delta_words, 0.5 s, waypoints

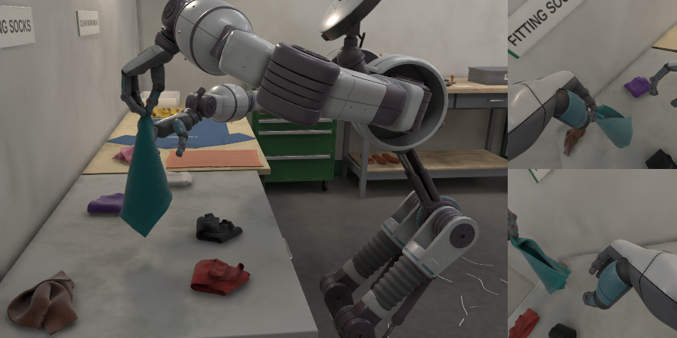R -262 394 1417, 14 57 -81, -99 2 -15, 46, tips 21 25 153, 30 91 155, 6 91 155. L -272 221 1203, 0 100 0, 99 0 -14, 0, tips 20 -54 151, 29 -70 155, 6 -63 151. Base. Camera 1394, 0 30 95, 100 -1 0

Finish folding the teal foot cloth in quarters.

R left 43 up 2 near 53 tipnear 8 ccw 23 tipright 10 close 2t500501500i500498500m500498500 L left 1 down 1 near 1t505484493i500516493m500501499 B500500500
